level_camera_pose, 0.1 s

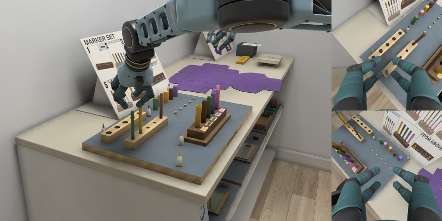R 188 209 1200, -51 84 -18, -32 0 95, 27, tips 19 -22 131, 19 22 131, -19 22 131, -19 -22 131. L -84 293 814, -17 84 52, 95 0 32, 20, tips 19 18 131, 19 -18 131, -19 -18 131, -19 18 131. Base. Camera 456, 1 37 93, 100 -3 0
R547552550449584482468500595027t500500500i500500500m500500500r500500500 L479573453483584552595500532020t500500500i500500500m500500500r500500500 B500500500

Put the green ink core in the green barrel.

R547552550449584483468500595027 L479575454
